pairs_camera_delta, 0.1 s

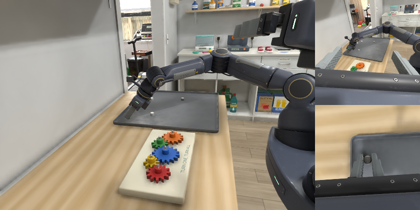R -130 45 967, -56 72 42, 21 -36 91, 17. L 189 -109 345, -15 -23 96, 98 10 18, 110. Camera 424, -4 -93 -36

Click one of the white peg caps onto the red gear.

R: position x=+4 y=-35 z=-29 rotation rx=+0.2 ry=-0.9 rz=-0.4 grip=-17 | L: position x=+0 y=+0 z=+0
